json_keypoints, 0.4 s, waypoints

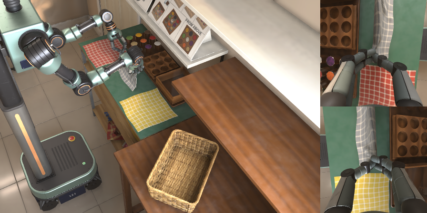R 575 -102 129, 19 38 -91, 98 0 20, 0, tips 0 -4 143, 12 1 143, -12 9 146. L 581 103 130, 19 -38 -91, -98 0 -20, 0, tips 0 5 143, 12 -3 144, -12 -8 146. Base. Camera -53 -1397 1484, 34 56 -76, 87 -50 3
{"right": {"points": [552.5, -147.3, 238.2, 565.3, -102.2, 127.3, 584.8, -102.2, 131.4], "thumb": [0.0, -4.2, 143.1], "index": [11.5, 1.4, 143.4], "middle": [-11.5, 8.6, 146.2]}, "left": {"points": [558.8, 148.5, 239.3, 571.6, 103.4, 128.3, 591.1, 103.4, 132.4], "thumb": [0.0, 4.7, 143.0], "index": [11.5, -2.8, 143.6], "middle": [-11.5, -7.8, 145.6]}, "base": [0.0, 0.0, 0.000]}

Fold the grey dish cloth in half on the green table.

{"right": {"points": [572.9, -147.5, 251.9, 585.7, -102.3, 141.0, 605.3, -102.3, 145.1], "thumb": [0.0, 5.7, 138.1], "index": [11.5, -2.2, 141.7], "middle": [-11.5, -3.4, 141.2]}, "left": {"points": [579.4, 147.9, 253.2, 592.2, 102.9, 142.2, 611.7, 102.9, 146.3], "thumb": [0.0, -3.3, 138.4], "index": [11.5, 1.5, 141.7], "middle": [-11.5, 2.0, 141.5]}}
